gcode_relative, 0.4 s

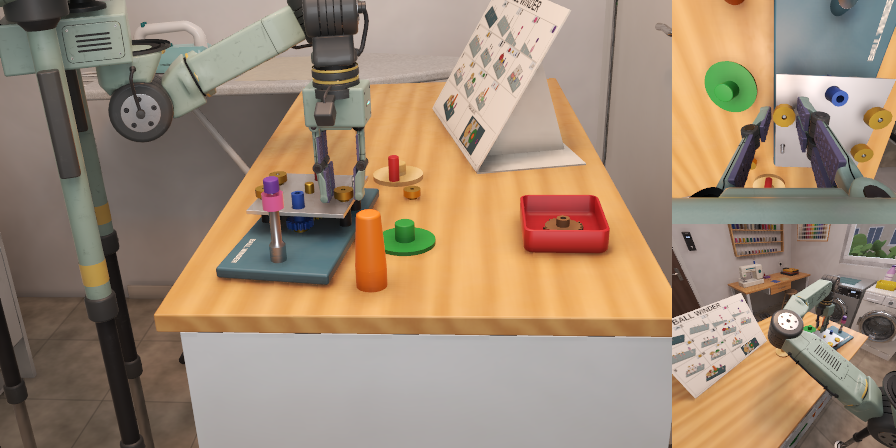R 492 -403 78, 0 0 -100, -89 45 0, 33. Base. Camera 253 -1428 473, 20 90 -40, 97 -24 -6

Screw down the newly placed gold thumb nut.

G91 G1 X0.5 Y-0.1 Z0.0 A0.1 B0.0 C51.1 S32.7
